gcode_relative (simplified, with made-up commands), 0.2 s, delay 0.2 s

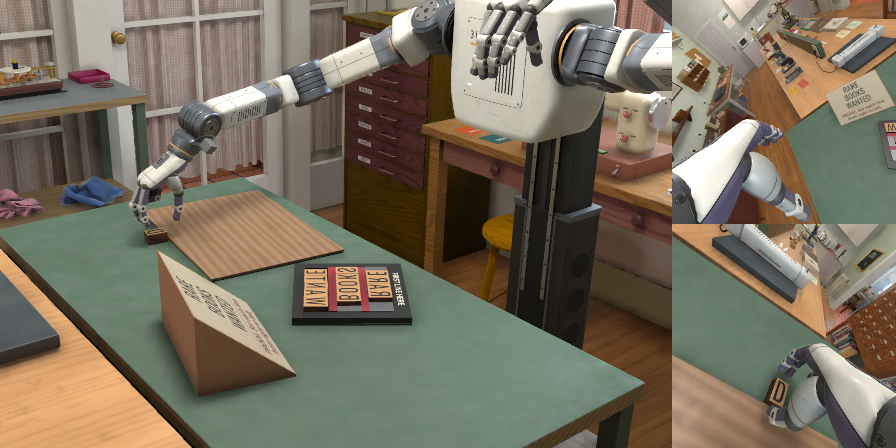R 657 -432 61, -1 0 -100, 99 -16 -1, 51, tips 15 14 124, 24 80 126, 7 80 125, -10 40 65, -21 39 59. L 478 346 500, 0 0 -100, -100 0 0, 96, tips 15 12 123, 21 -106 124, 4 -106 125, -13 -107 122, -28 -104 102. Base. Camera 1408 1172 744, -56 -74 -37, -80 60 1

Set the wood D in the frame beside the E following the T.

T1 G91 G1 X0.6 Y-0.9 Z-0.1 A0.0 B0.0 C0.0 S51.4
